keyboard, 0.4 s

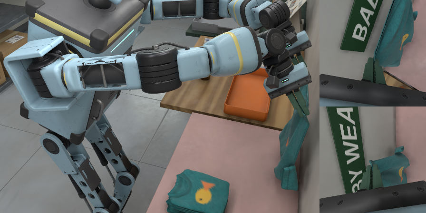R 389 565 737, 52 77 -36, -79 60 15, 3. L 460 567 936, 51 76 -39, -79 60 14, 3. Base. Camera 1703, 0 60 80, 100 0 0

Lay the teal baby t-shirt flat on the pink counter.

R> a27 f44 w15 x3 L> a27 f44 w16 i1 x3
